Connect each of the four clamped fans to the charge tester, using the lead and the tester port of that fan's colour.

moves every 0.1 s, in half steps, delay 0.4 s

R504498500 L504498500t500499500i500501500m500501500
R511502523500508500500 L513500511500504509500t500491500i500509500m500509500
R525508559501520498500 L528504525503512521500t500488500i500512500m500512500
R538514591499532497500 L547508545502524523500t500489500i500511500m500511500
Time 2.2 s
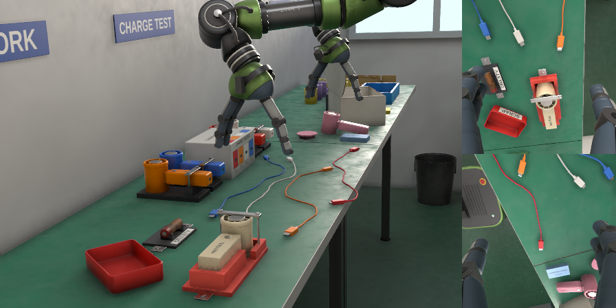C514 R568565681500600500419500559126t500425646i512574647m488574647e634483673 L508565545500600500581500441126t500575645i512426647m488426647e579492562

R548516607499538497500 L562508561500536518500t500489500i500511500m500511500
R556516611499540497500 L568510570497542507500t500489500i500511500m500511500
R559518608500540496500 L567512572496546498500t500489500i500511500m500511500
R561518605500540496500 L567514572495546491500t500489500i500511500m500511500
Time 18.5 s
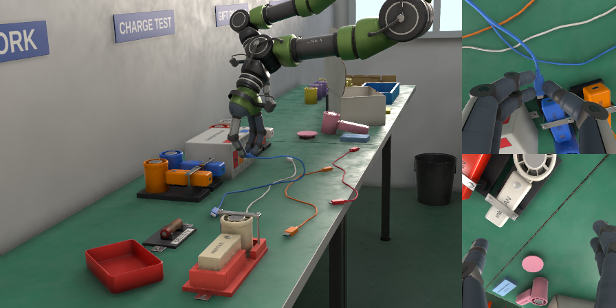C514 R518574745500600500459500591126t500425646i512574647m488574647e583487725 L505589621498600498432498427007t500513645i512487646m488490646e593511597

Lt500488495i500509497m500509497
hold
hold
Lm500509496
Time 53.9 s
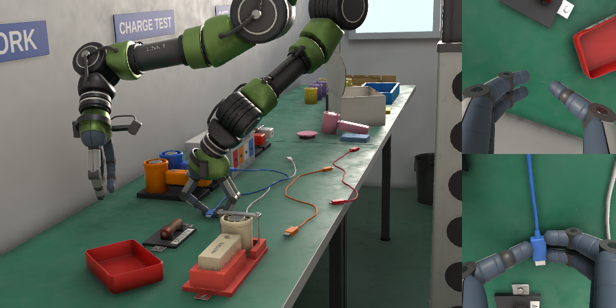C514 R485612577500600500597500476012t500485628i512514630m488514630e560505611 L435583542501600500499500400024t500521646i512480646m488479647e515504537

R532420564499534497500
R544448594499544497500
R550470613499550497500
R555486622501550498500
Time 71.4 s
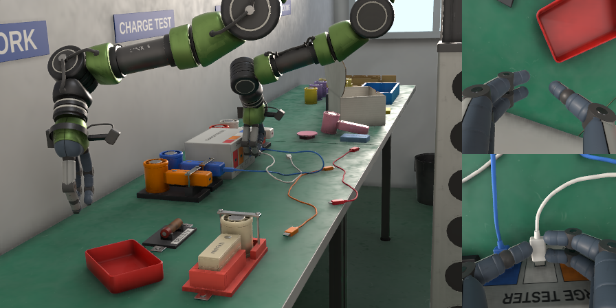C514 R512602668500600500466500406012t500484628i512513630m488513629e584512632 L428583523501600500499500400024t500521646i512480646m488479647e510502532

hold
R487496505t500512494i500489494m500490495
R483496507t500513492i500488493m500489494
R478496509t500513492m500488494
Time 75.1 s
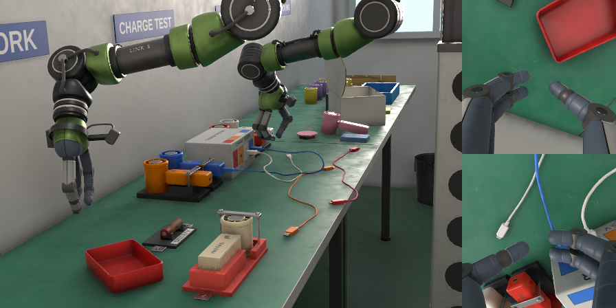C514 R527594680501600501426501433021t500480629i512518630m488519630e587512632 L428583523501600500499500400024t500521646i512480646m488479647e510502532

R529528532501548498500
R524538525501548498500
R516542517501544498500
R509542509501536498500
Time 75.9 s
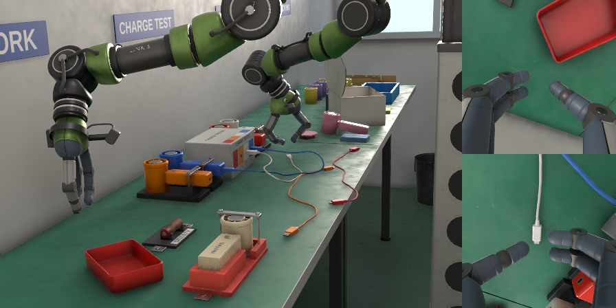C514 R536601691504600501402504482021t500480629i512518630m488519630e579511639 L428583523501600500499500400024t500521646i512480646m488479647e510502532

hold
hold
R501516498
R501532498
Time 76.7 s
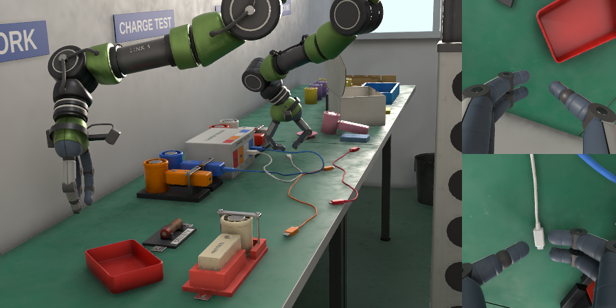C514 R537606692505600501400505492021t500480629i512518630m488519630e576510642 L428583523501600500499500400024t500521646i512480646m488479647e510502532

hold
R503502499i500501501
hold
Rt500499501
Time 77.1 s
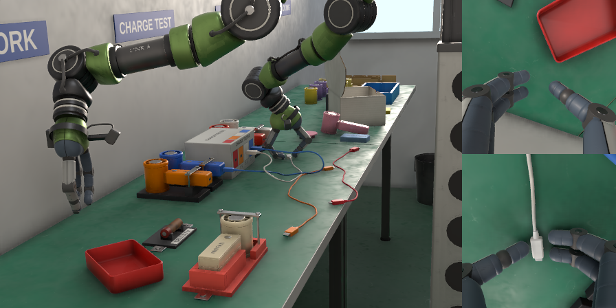C514 R537612691505600500400505492021t500480629i512518630m488519630e573509644 L427583523501600500499500400024t500521646i512480646m488479647e510502532

Rt500504501i500496501m500496501
R503504499
Rt500505500i500495500m500495500
Rt500505500i500495500m500495500
Rt500505500i500495500m500495500
Rt500505500i500495500m500495500
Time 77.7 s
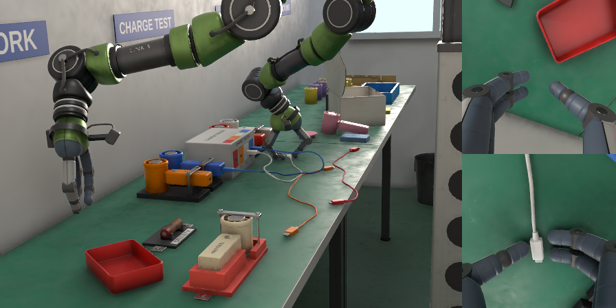C514 R537612691505600500400505493021t500480629i512518630m488518630e572509645 L428583523501600500499500400024t500521646i512480646m488479647e510502532

Rt500501499i500499499m500499499
R501504498t500504497i500498498m500498498
Rt500507495i500496497m500496497
hold
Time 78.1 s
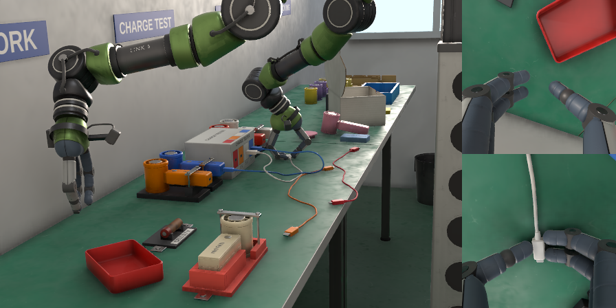C514 R537612691505600500400505493011t500485630i512512631m488513631e572509645 L428583523501600500499500400024t500521646i512480646m488479647e510502532

hold
hold
R503482499
R503464499
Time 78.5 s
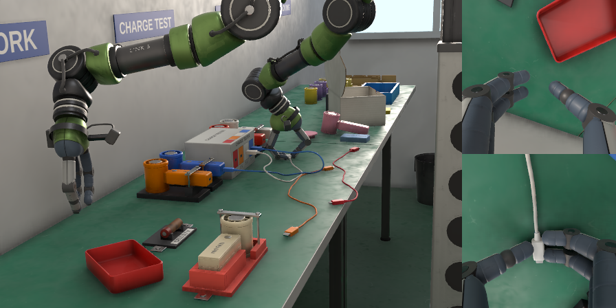C514 R537612691505600500400505493009t500486628i512512630m488512630e572509645 L427583523501600500499500400024t500521646i512480646m488479647e510502532

R504444502
R505436504t500505498
R506432512t500503499i500497499m500497499
R507434519t500504499
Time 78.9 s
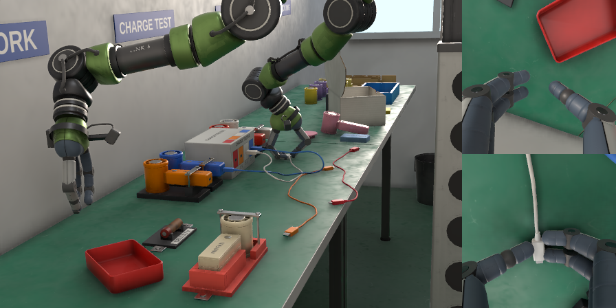C514 R537611691505600500400505493009t500486628i512512630m488512630e573509644 L428583523501600500499500400024t500521646i512480646m488479647e510502532

R508442530t500504499
R510454538500498500500
R511468541500488500500
R511480541499478502500
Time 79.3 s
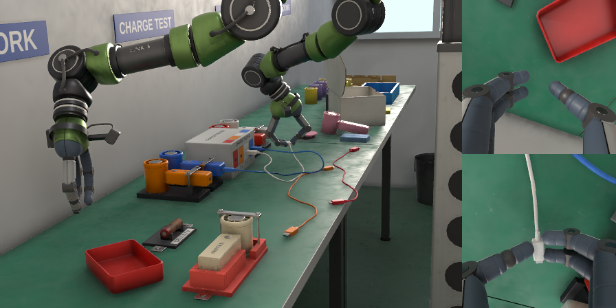C514 R537601692505600501400505493009t500486628i512512630m488512630e577510641 L428583523501600500499500400024t500521646i512480646m488479647e510502532

R512492539499466502500
R512498539499458502500
R511502536502452501500
R511504536502450501500
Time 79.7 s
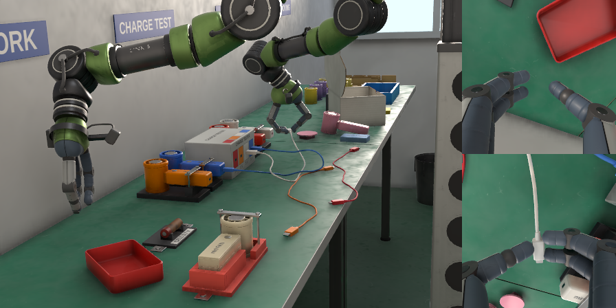C514 R538594698504600500401504490009t500486629i512512630m488512630e579511641 L427583523501600500499500400024t500521646i512480646m488479647e510502532

R511504536502450501500
R511506536501450503500
R511506536501450503500
R511508536501450503500
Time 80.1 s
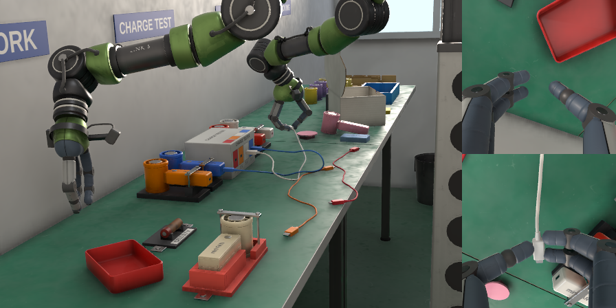C514 R540594705503600501406503467009t500486629i512512630m488512630e579511641 L428583523501600500499500400024t500521646i512480646m488479647e510502532

R511508536501450503500
R510510536501450503500
R503514530501450503500
R496518522499450502500
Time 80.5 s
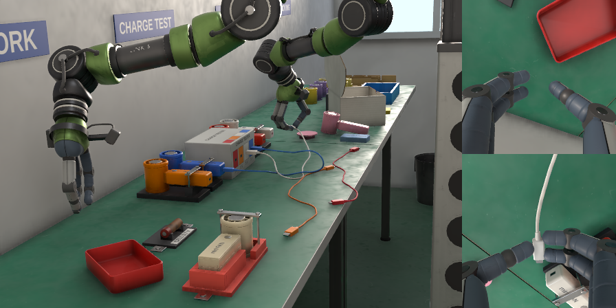C514 R541595711502600501419502442009t500486629i512512630m488512630e581511640 L428583523501600500499500400024t500521646i512480646m488479647e510502532

R488522516499450502500
R479522512499452502500
R474520512501456503500
R473518509501464503500
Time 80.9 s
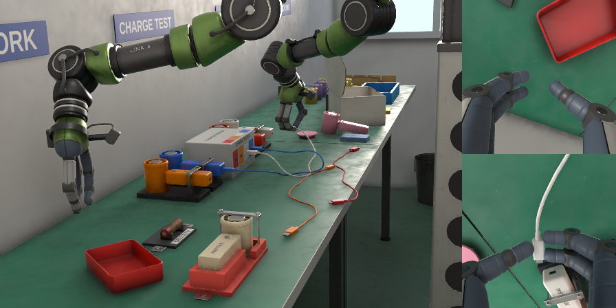C514 R542597717500600501438501421009t500486629i512512630m488512630e583511639 L428583523501600500499500400024t500521646i512480646m488479647e510502532

R481512507
R490506502500488500500
R497502501500496500500
hold
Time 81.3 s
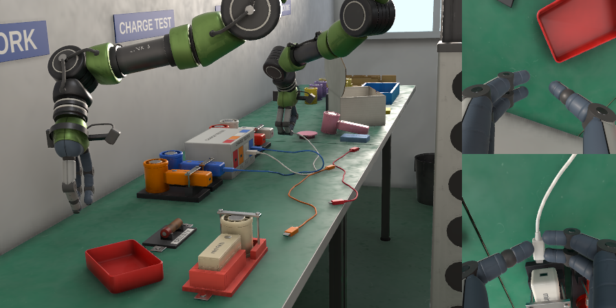C514 R539600719499600501461500408009t500486629i512512630m488512630e582511640 L428583523501600500499500400024t500521646i512480646m488479647e510502532

hold
hold
R497496501
R494494504501498498500
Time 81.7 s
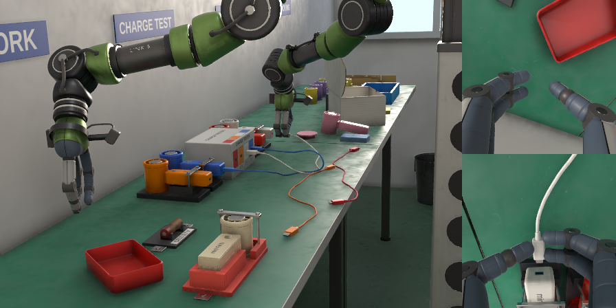C514 R537602720499600501468500405009t500486629i512512630m488512630e581511641 L428583523501600500499500400024t500521646i512480646m488479647e510502532

R488494506
R488494507504496497500
R488496507i500496497
R488498506
R489498504500500500500
R489498504
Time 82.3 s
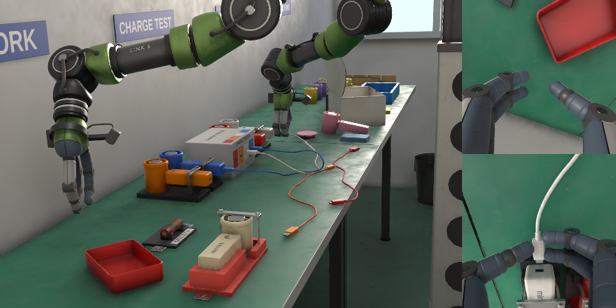C514 R536601720500600501469501405009t500486629i512512630m488512630e581511641 L428583523501600500499500400024t500521646i512480646m488479647e510502532

R489498504
R488498506
Rt500505498i500495498m500496498
Rt500505497
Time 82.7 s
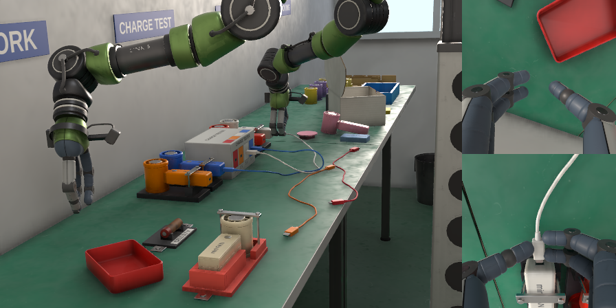C514 R534601721500600502470502405009t500486629i512512630m488512630e579510643 L427583523501600500499500400024t500521646i512480646m488479647e510502532

R492496503t500506497i500494497m500495497
hold
hold
hold
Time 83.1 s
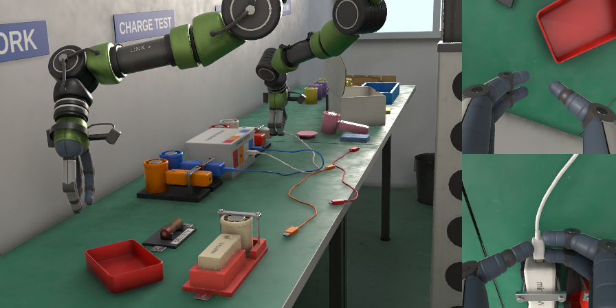C514 R533601722501600502469502405009t500486629i512512630m488512630e578510644 L428583523501600500499500400024t500521646i512480646m488479647e510502532

R488498506t500509495i500491496m500492496
R484498506t500514491i500488494m500489494
R480496508i500488493
R477494511i500487493m500488493
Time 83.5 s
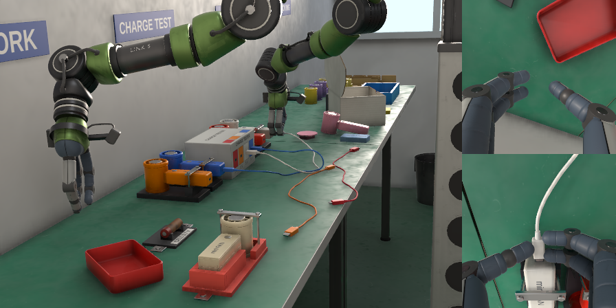C514 R533601722501600502469502405009t500486629i512512630m488512630e578510644 L428583523501600500499500400024t500521646i512480646m488479647e510502532

R474494512
R472494513t500514491i500488494m500489494
R467494513
R464494514
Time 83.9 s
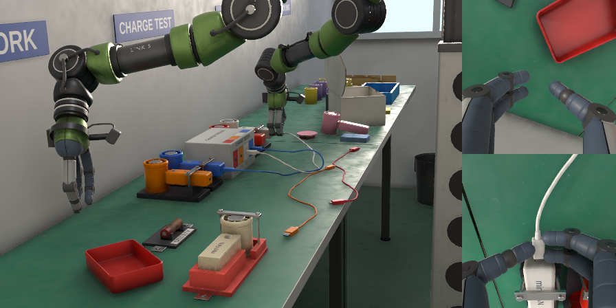C514 R532601722501600501469502405008t500487628i512512630m488511630e577510645 L428583523501600500499500400024t500521646i512480646m488479647e510502532

hold
R466494515
hold
hold
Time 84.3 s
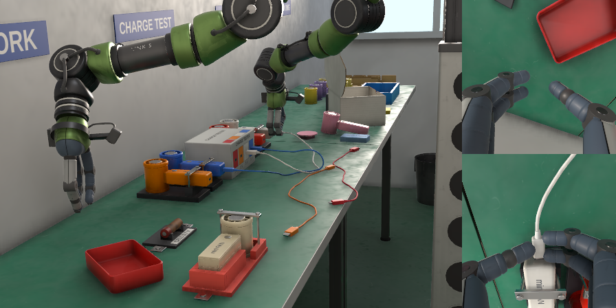C514 R532601722501600501469501405008t500487627i512512629m488512630e577510646 L428582523501600500499500400024t500521646i512480646m488479647e509502532

hold
hold
hold
R467494513
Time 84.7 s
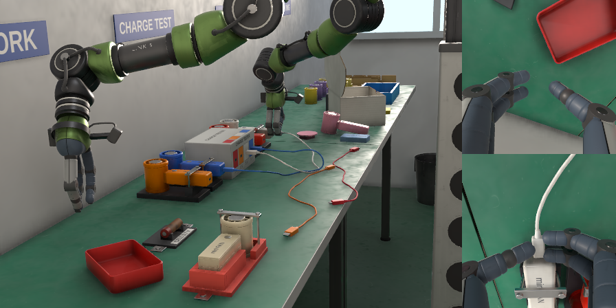C514 R531601722501600501469501405008t500487627i512512630m488512630e576509646 L428582523501600500499500400024t500521646i512480646m488479647e510502532

hold
hold
R475494510t500511494i500490496m500491496
R486496507t500504498i500496499m500497499
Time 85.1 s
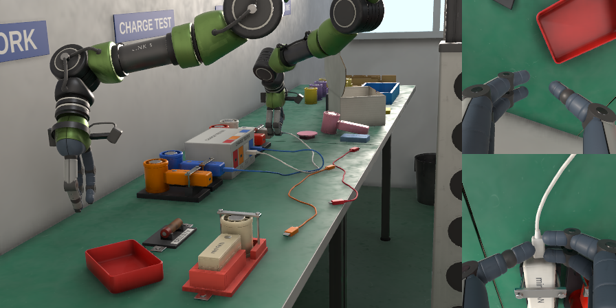C514 R531601722501600501469501405008t500487627i512512630m488512630e576510646 L428582523501600500499500400024t500521646i512480646m488479647e510502532

R494496504t500499500i500501500m500501500
R502498501t500498500i500502500m500502500
R503498499t500497500i500503500m500504500
R503498499t500497500i500504500m500505500
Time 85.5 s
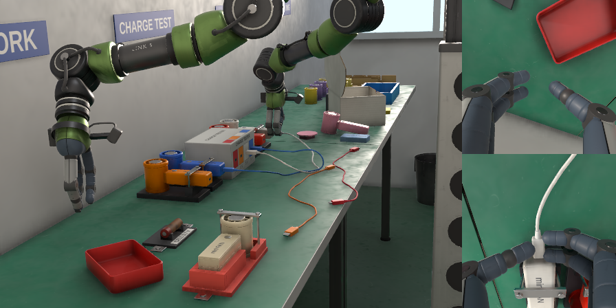C514 R531601722501600501470501405008t500487628i512512630m488512630e576510646 L428582523501600500499500400024t500521646i512480646m488479647e509502532

R504494497t500497499
R507490495t500499500m500505501
R517478488m500505501
R525468481500502500500t500501500m500504501
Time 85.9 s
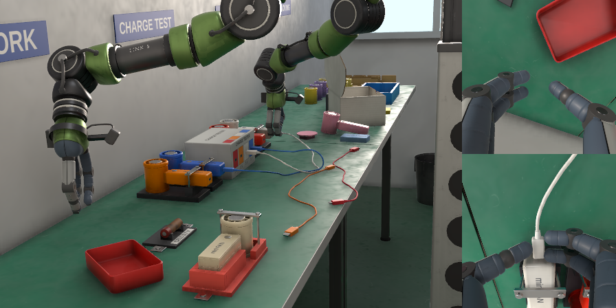C514 R531601722500600502470502405013t500484628i512515630m488512629e577510645 L427583523501600500499500400024t500521646i512480646m488479647e509502532

R529466472500508500500t500499500i500501500
R531472464500518500500t500499501
R529480458500530500500t500498501
R527484457500540500500i500501500
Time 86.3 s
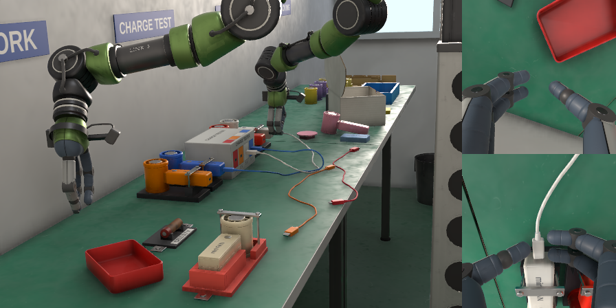C514 R533599721500600502470502405019t500482628i512518630m488517630e579510643 L427583523501600500499500400024t500521646i512480646m488479647e510502532

R526490455498546499500
R524492454497550501500
R523496451497550501500
R523496451497550501500
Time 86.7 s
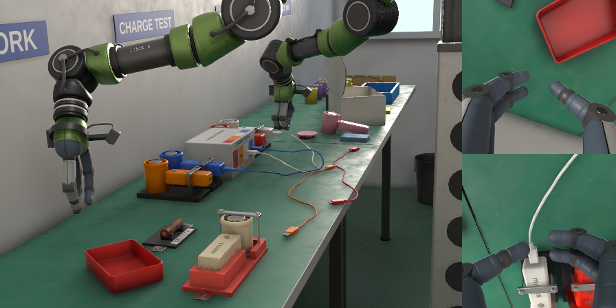C514 R537595715500600502459502409021t500481629i512518630m488519630e584511637 L428583523501600500499500400024t500521646i512480646m488479647e510502532

R522496450500550500500
R522498450500552500500
R522500450498552499500
R521500452497550501500
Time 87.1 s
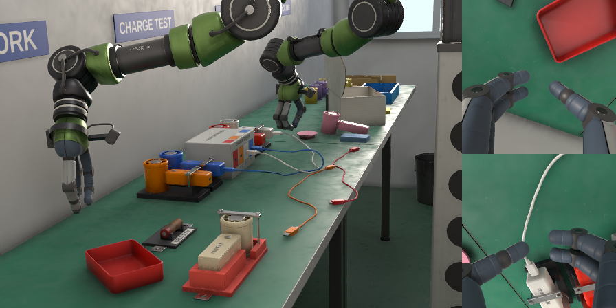C514 R541594708500600501436501423022t500480629i512519630m488519630e586512634 L427583523501600500499500400024t500521646i512480646m488479647e510502532

R521500452497550501500
R522500450499550502500
R522500450499550502500
R522498450499550502500
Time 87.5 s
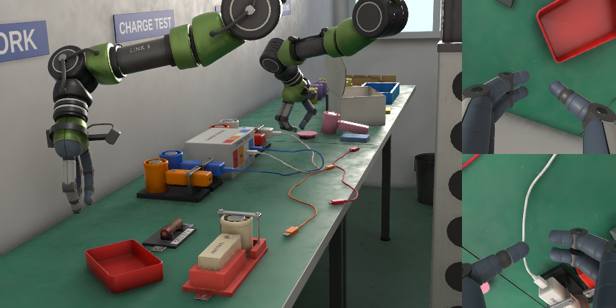C514 R544593700500600501417501445022t500480629i512519630m488519630e588512632 L428583523501600500499500400024t500521646i512480646m488479647e510502532

R522498450499550502500
R522500450499550502500
R522500450501550503500
R523500451500550504500
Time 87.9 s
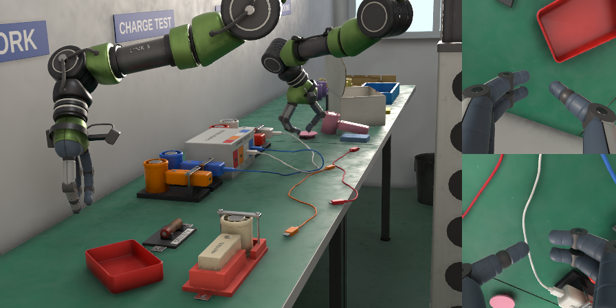C514 R547594692499600501404499470022t500480629i512519630m488519630e590512630 L428583523501600500499500400024t500521646i512480646m488479647e510502532

R523500451500550504500
R523500451500550504500
R522500450501550507500
R522500450501550507500
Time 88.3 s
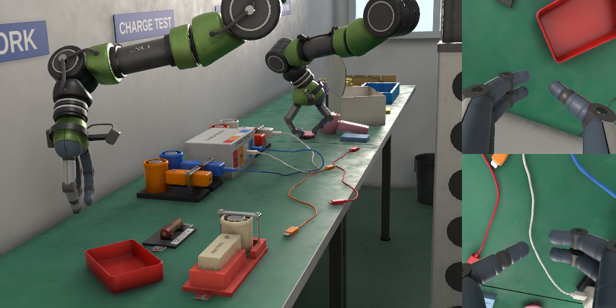C514 R551594684498600501400498499022t500480629i512519630m488519630e594512627 L428583523501600500499500400024t500521646i512480646m488479647e510502532

R522500450501550507500
R522500450501550507500
R522502450501550507500
R522504450500550504500
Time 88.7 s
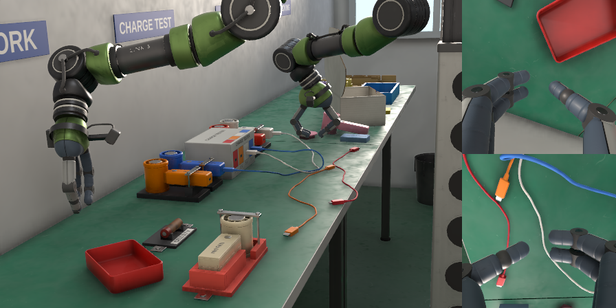C514 R554594676496600503404495527022t500480629i512519630m488519630e598511622 L428583523501600500499500400024t500521646i512480646m488479647e510502532

R522504450496552503500
R521508452496550500500
R518514458493546497500
R514518467491538491500
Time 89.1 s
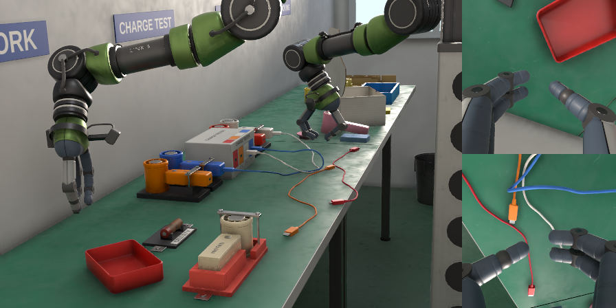C514 R557594668493600506415491553022t500480629i512519630m488519630e603510617 L428583523501600500499500400024t500521646i512480646m488479647e510502532

R510516478490526493500
hold
hold
hold
